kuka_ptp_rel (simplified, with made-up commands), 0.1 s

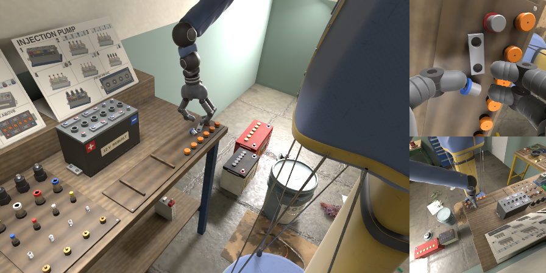R joints 82 41 -119 112 -65 -8 -26, 552 -222 876, -20 -2 -98, -98 -8 20, 25, tips 0 -24 158, 15 23 160, -15 23 160. Torso joints 915. Base. Camera 167 704 1565, 28 -74 -61, -91 -41 9

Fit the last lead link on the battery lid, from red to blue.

PTP_REL {A1 -0.08, A2 -0.02, A3 -0.10, A4 -0.27, A5 0.03, A6 0.23, A7 -0.73}
GRIP(24.9)
